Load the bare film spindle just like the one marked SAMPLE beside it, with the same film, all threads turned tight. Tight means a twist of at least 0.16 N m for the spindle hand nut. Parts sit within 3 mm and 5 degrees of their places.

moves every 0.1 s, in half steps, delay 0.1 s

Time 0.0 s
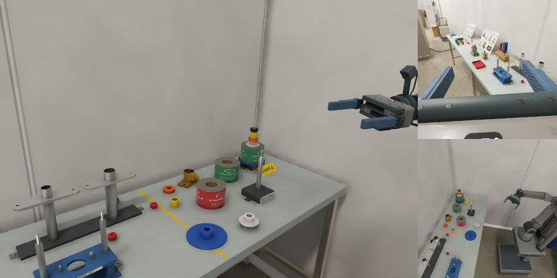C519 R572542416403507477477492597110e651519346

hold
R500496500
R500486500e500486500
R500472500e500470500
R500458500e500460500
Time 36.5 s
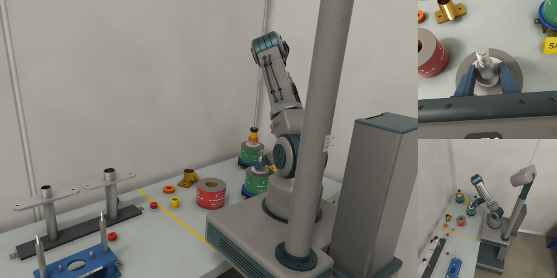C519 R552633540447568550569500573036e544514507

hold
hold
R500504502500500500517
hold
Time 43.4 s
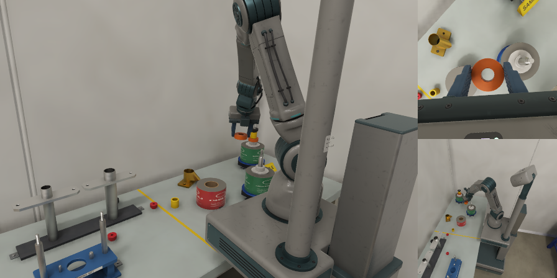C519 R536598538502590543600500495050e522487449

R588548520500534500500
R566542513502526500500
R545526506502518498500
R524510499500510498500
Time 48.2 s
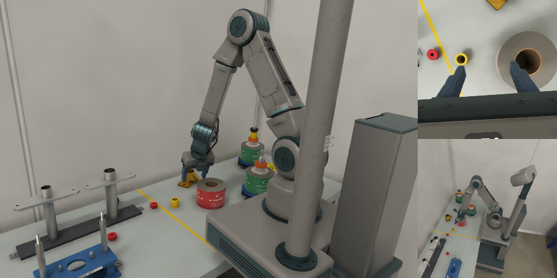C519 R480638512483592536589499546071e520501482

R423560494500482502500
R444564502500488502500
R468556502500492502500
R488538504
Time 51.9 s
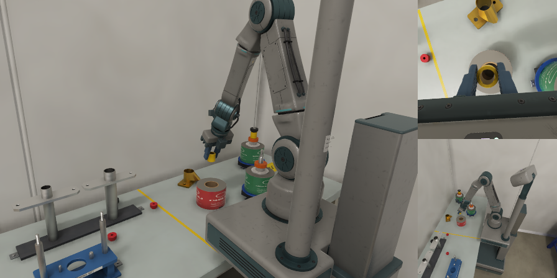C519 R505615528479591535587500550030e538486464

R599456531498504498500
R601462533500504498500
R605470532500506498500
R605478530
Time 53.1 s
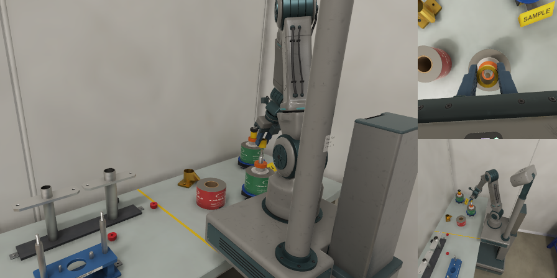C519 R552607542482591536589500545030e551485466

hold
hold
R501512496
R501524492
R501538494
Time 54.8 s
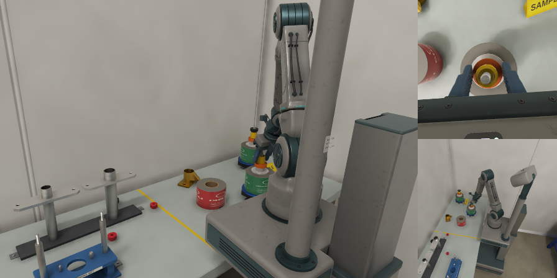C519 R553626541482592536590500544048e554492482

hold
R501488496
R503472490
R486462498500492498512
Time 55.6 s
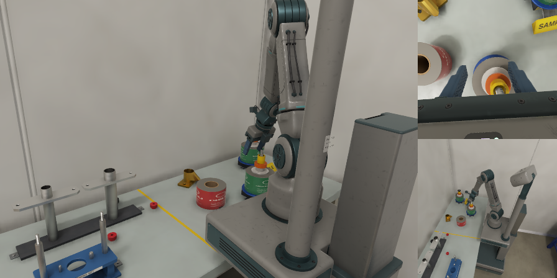C519 R539617547480593531579497561065e546490477

R398492538497466490500
R395496532498466488500
R394498525498466488500
R393500517496466488500
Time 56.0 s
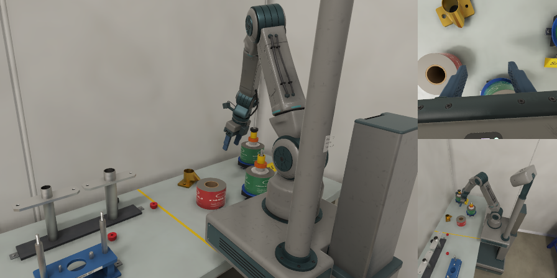C519 R516616554481595524561492579065e531495480

R393504513497466490500
R392508507499466490500
R393510499499466490500
R392510493499466490500
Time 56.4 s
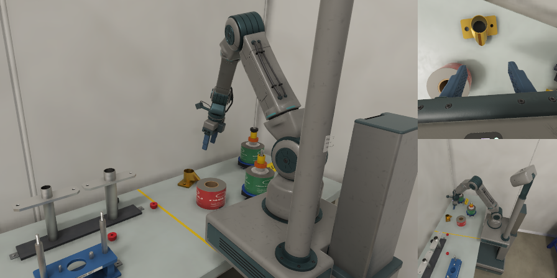C519 R493617555483597518538490592065e518501481

R393514488499466490500
R395518482499464490500
R396518476499464490500
R397520472499466492500
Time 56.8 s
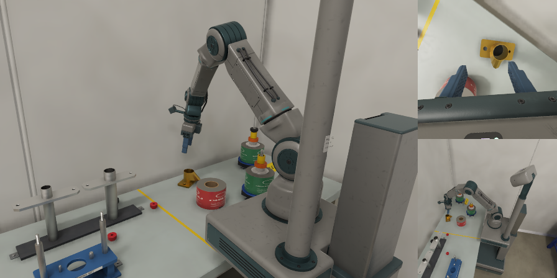C519 R470621551487598512512489599065e505509480

R399524467499466492500
R400526463499464492500
R402528459499464494500
R405530454499466494500
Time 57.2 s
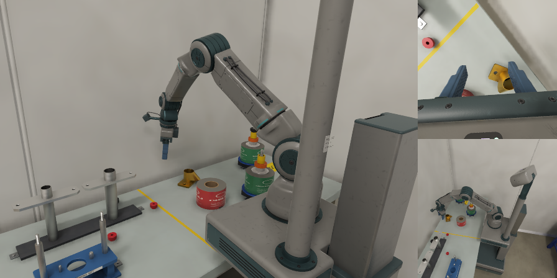C519 R448626543490599508485490598065e495517478

R409534452497466494500
R410536450497466496500
R416538449497466496500
R424536450499468494500
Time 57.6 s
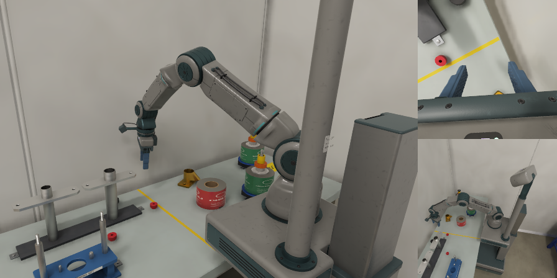C519 R429634531492600504460493591065e485528475

R437534456499474496500
R448532461497478496500
R455532464497478496500
R457534464497478496500
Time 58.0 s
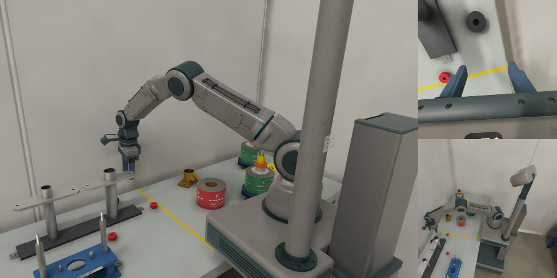C519 R417641522495600502444496583065e479537473

R459538463499480496500
R463542465499480496500
R465546468499480496500
R474546475499482496500
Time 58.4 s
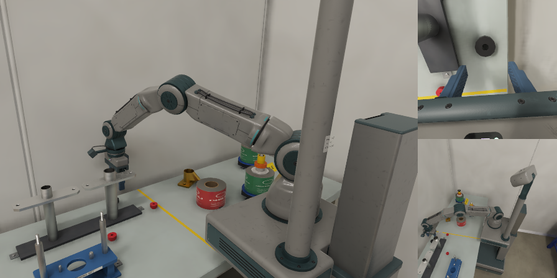C519 R409650515499600501432499573065e474548471

R483544482500484498500
R493532491500490498500
R498514498
hold
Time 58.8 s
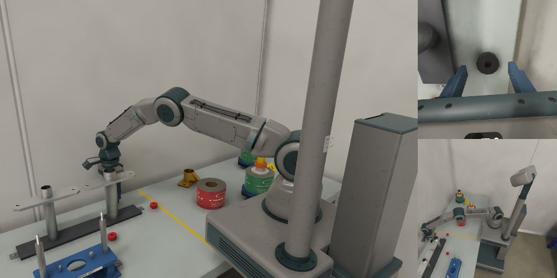C519 R407657512500600500426500567065e472555471

hold
hold
hold
R502516502500504500496
R505532503500508500492
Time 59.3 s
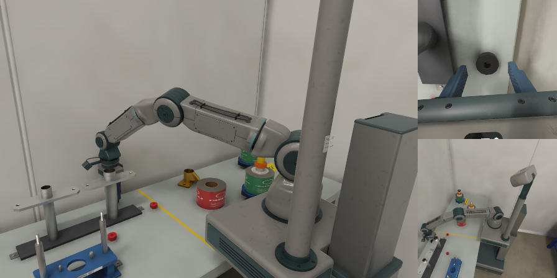C519 R407658512500600500427500568061e472555471

R503540504
R500534502
R500520500
hold
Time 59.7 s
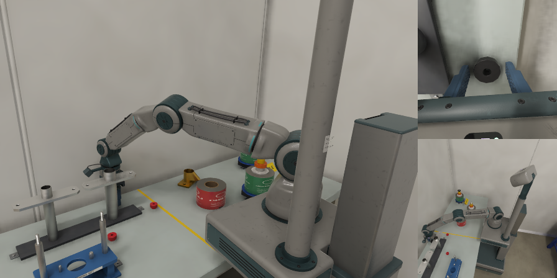C519 R407665513500600500429500570057e471561472

hold
hold
R502500500500500500466
hold
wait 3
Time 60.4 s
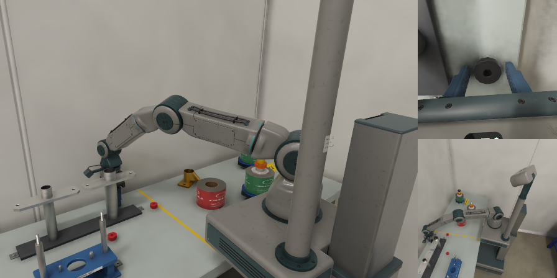C519 R408665513500600500429500570055e471560472

hold
hold
hold
R505492505
R514478514
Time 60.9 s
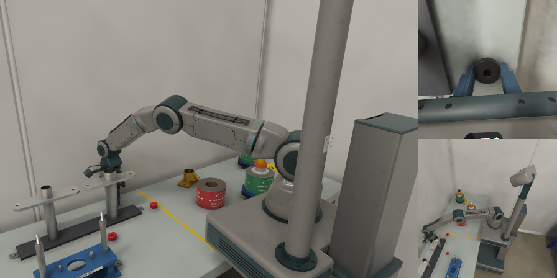C519 R408665513500600500429500570038e471560472

R528470524
R539470533
R546474538498498500500
R550476538498494500500
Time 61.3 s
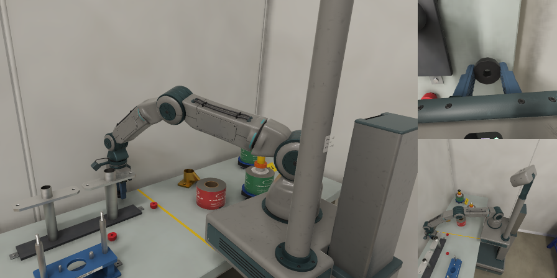C519 R415659520500600500428500570038e475552476

R552476539500488500500
R552476539500482500500
R560476540500474498500
R569474545500468498500
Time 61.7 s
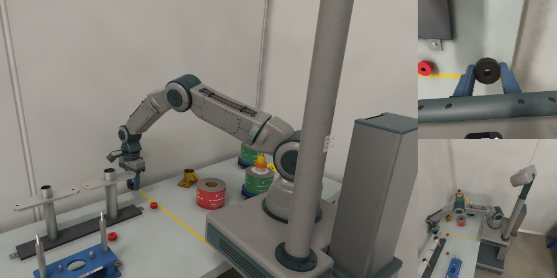C519 R427654528500600500420500559038e481543481

R575470546500464500500
R579468544498464500500
R578470540498464500500
R578470536500462498500
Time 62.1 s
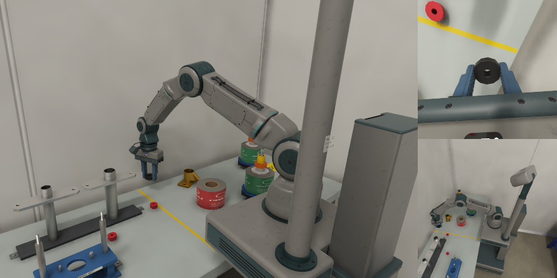C519 R443647538500600500407500536038e491533489

R575470532500462498500
R575470528500464498500
R576470526500464500500
R576468524498462500500
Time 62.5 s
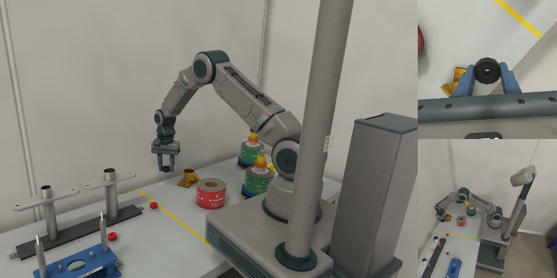C519 R459641545500600500400500508038e502524493

R575468520498462500500
R575468516500464498500
R574468512500464498500
R574466510500462500500
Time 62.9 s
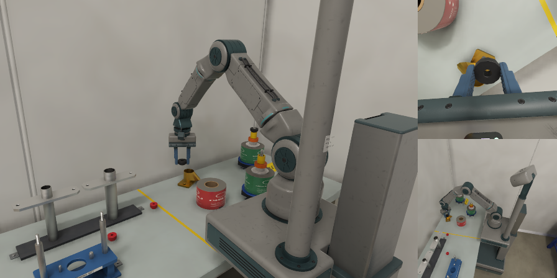C519 R475634549500600500402500480038e514516496

R576466508498462500500
R575466504498464500500
R575466500500464498500
R574466496500464498500
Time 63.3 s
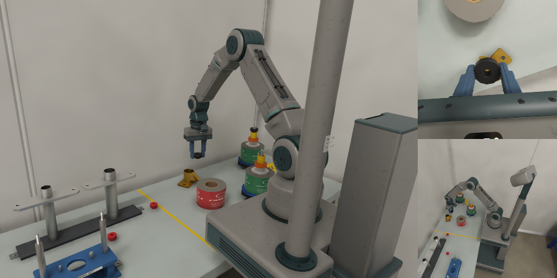C519 R491626550500600500411500454038e526508495

R574466492500462500500
R575466490498462500500
R577464485498464498500
R576464483498464498500
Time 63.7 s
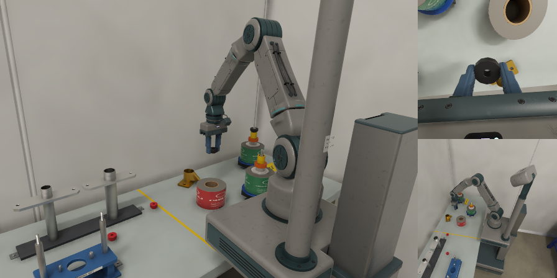C519 R507619548500600500428500431038e539500491

R576466480500462500500
R580468477500462500500
R583470474498464500500
R585472472498464500500
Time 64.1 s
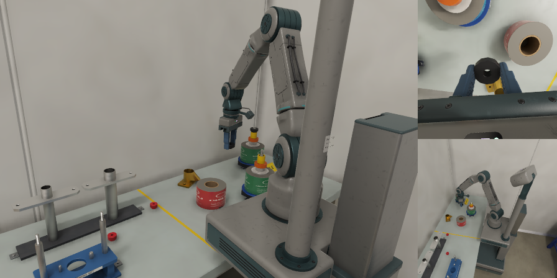C519 R524612544500600500450500413038e550493484

R587476474500464500500
R586484480500466500500
R577494487498470500500
R558502496498478498500
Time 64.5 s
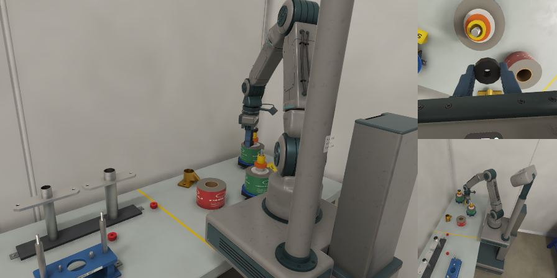C519 R542608540500600500473500404038e559489477

R534504499500488498500
R514502500
hold
R500500500500500500500
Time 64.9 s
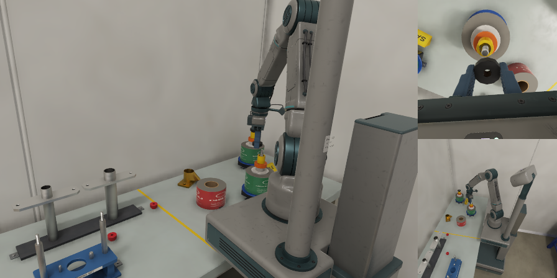C519 R547609540500600500478500402038e561489477

hold
R508500499
R524502497
R528508496
R522516497
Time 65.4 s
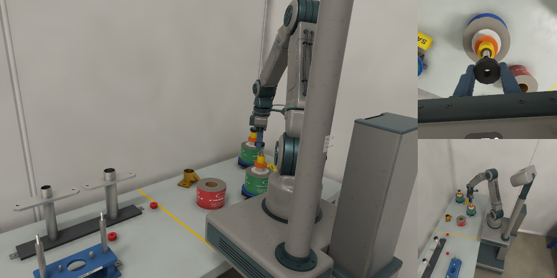C519 R551610539500600500478500402038e562489477

R510520499
R504522499
R502522500
R500522500e508508517
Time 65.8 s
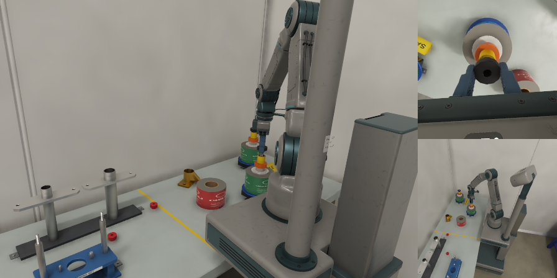C519 R552614539500600500478500402038e563491480

R500518498
R500508500
hold
hold
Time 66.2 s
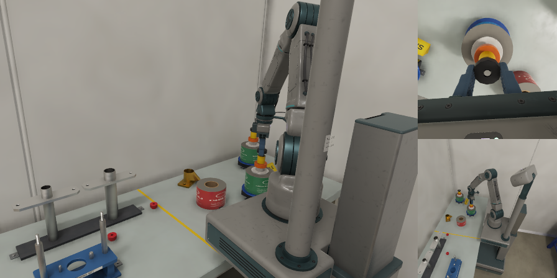C519 R552616539500600500478500402038e564492481

R500504500500544500500
R500504500500588500500
R500504498502606500500
R500504498502606500500
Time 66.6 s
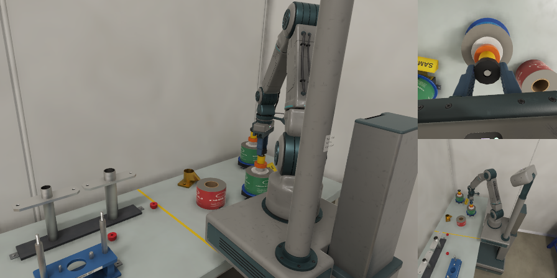C519 R552616539500600500434500425038e560491481

R498504498502608500500
R497504496502608500500
R497504496502608500500
R497502496502608500500
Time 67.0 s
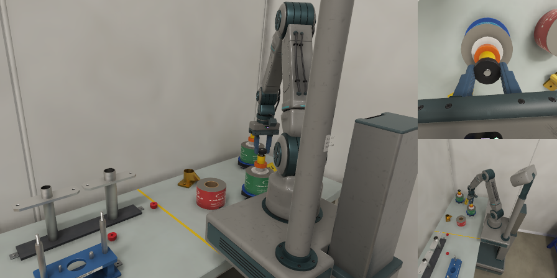C519 R553616539500600500400500495038e555491481

R495502497500608500500
R495502497500608500500
R495502497500608500500
R494502497500608498500
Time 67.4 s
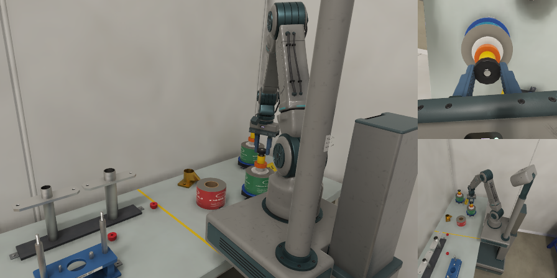C519 R553616539500600500427500568038e549492480

R494502497500608498500
R494502497500608500500
R494500497500606500500
R492500499500606500500
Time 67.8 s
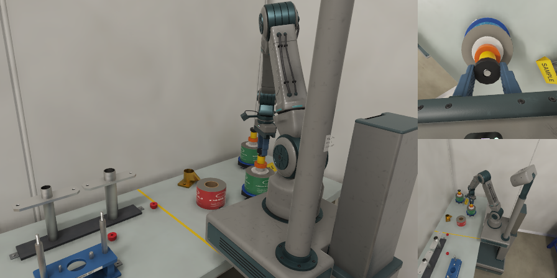C519 R553616539500600500497500600038e542492480

R492500499500608500500
R492500499500608500500
R492500501500608500500
R492500501500608500500
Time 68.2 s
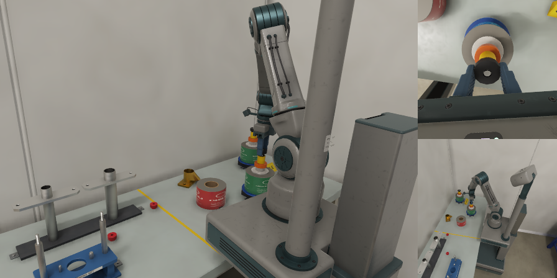C519 R553616539500600500569500572038e535494480

R492500501500608500500
R492500503500606500500
R492500503500606500500
R492500503500600500500
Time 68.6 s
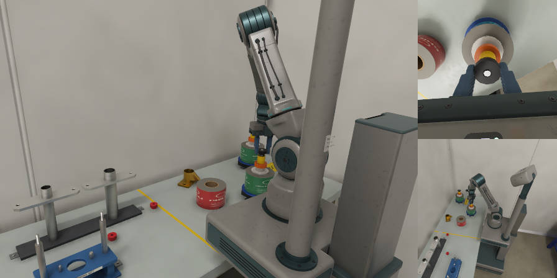C519 R553617539500600500600500502038e526497481

R492500503500564500500
R492500503500524500500
hold
hold
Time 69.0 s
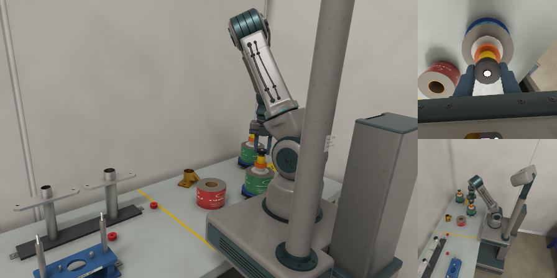C519 R553617539500600500596500473038e523499481

R492500503500500502514
hold
hold
R500500500
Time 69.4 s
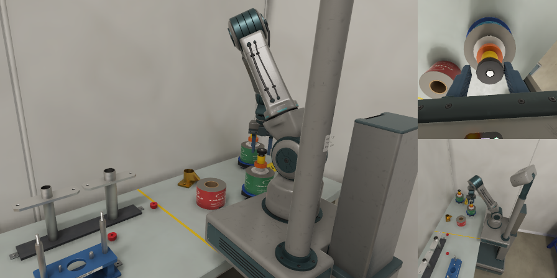C519 R552617539500600500596500474052e523499481

R502500500500492500500
R502500500500454500500
R502500500500412500500
R502498500500392500500
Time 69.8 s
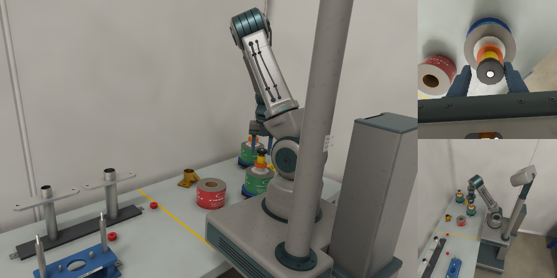C519 R552617539500600500600500507052e527497481

R502498500502388500500
R500500500500388500500
R500500498500388500500
R500500500500388500500
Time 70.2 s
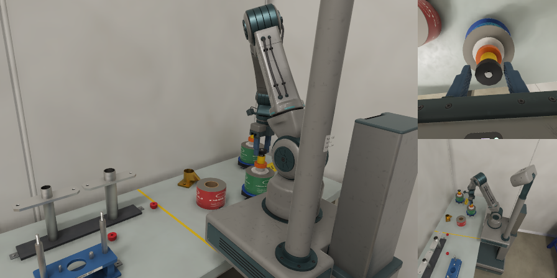C519 R552617539500600500562500579052e535494480

R500500500500388500500
R500500500500388500500
R502500500500388500500
R502500500498388500500
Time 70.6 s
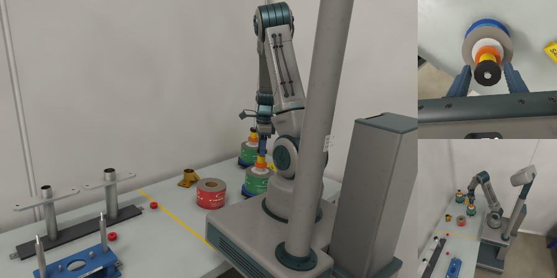C519 R552617539500600500483500599052e542492480

R502500500498388500500
R500500500500388500500
R500500498500388500500
R502500498498388500500
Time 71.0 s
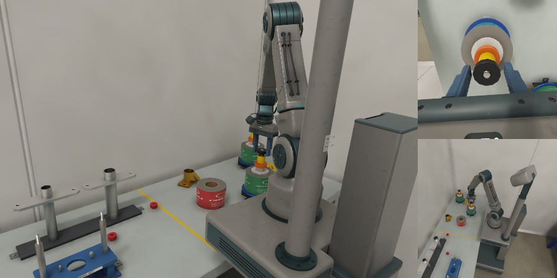C519 R552617539500600500415500553052e549491480

R502500500498390500500
R500500502500390500500
R500500500500388500500
R500500498498388500500
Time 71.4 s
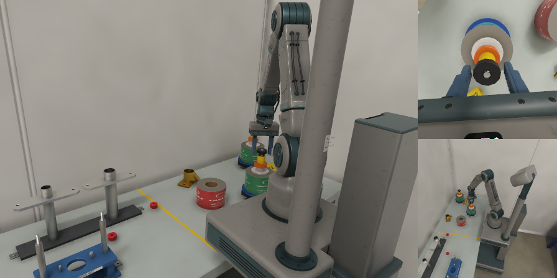C519 R552617539500600500404500473052e555491481

R502500500498388500500
R502500500500388500500
R500500500500388500500
R500500500498388500500
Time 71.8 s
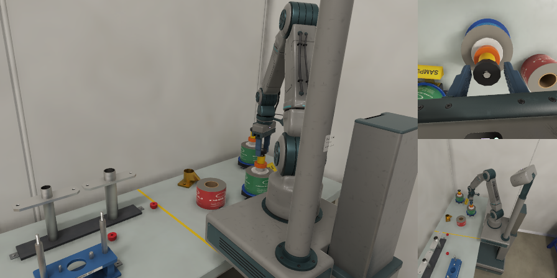C519 R553617539500600500456500410052e561491481

R500500500498388500500
R500500500498388500500
R500500500500388500500e538506501
R500502500500388500500
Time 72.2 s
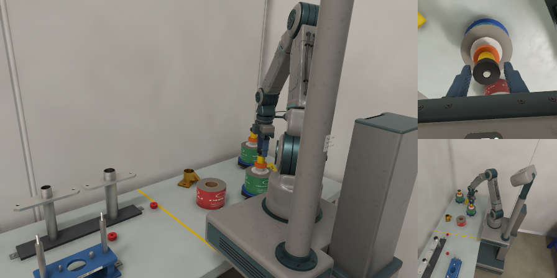C519 R552617539500600500537500407052e568492481

R502502500498388500500
R500500500498388500500
R500500500498396500500
R500500500500436502500
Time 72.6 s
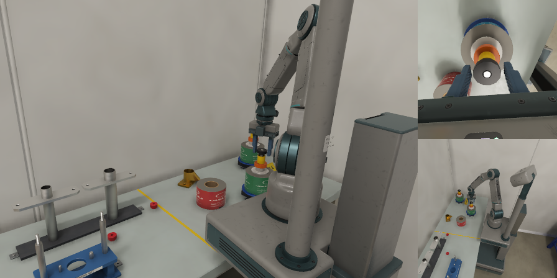C519 R552617539501600500593499464052e575494482

R500500500500478502500
R500500500500496500500
hold
hold
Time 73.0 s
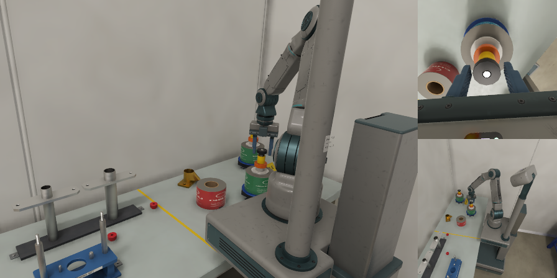C519 R553617539500600500597500474052e576494482

R500500500500502500471
hold
hold
hold
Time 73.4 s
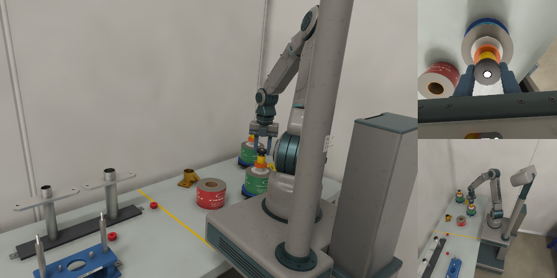C519 R552617539500600500596500473038e576494482

R502500500500508500500
R502500500500546500500
R502500500500588500500
R500500498502610500500
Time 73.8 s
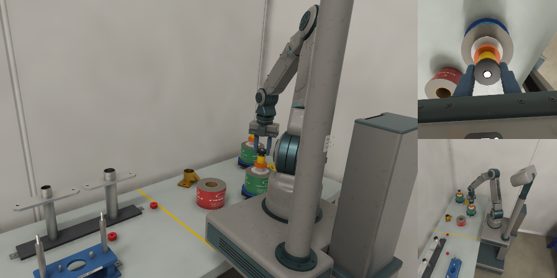C519 R552617539500600500583500444038e573493482

R500500498502612500500
R500500498502612500500
R502500498502614500500
R502500498502614500500
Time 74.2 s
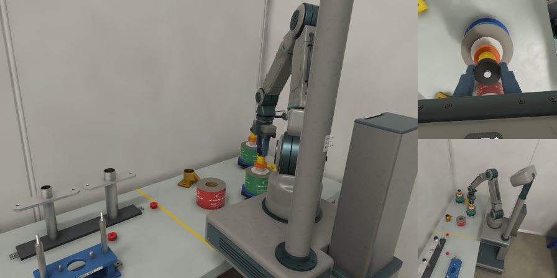C519 R552617539500600500513500401038e566492482

R502498498502612498500
R502498498502612498500
R500498498502614498500
R500498498502614498500
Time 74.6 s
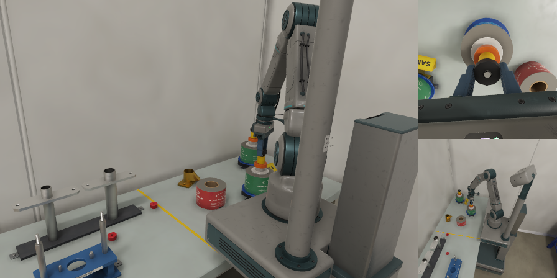C519 R552617539499600499435499424038e560492481

R500498498502612498500
R500498498502612498500
R500498498502612498500
R500498498500612498500
